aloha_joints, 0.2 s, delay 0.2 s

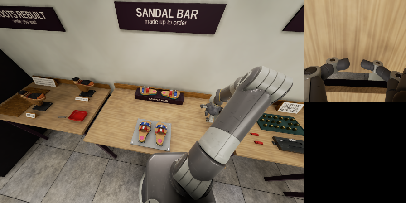R joints 46 42 10 102 -22 44 -30, 497 -338 918, 0 0 -100, 98 -19 0, 24, tips 0 -25 158, 30 125 157, 0 23 160, -30 125 156. Torso joints 836. Base. Camera 17 155 1702, 65 -1 -76, -1 -100 0
[0.794, 0.732, 0.174, 1.773, -0.389, 0.762, -0.517, 0.16, 0.000, -0.025, 0.158, 0.030, 0.125, 0.157, 0.000, 0.023, 0.160, -0.030, 0.125, 0.156, 0.836, 0.000, 0.000, 0.000]

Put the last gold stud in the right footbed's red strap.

[0.845, 0.901, 0.160, 1.490, -0.418, 0.887, -0.651, 0.16, 0.000, -0.025, 0.158, 0.030, 0.125, 0.157, 0.000, 0.022, 0.160, -0.030, 0.125, 0.156, 0.836, 0.000, 0.000, 0.000]
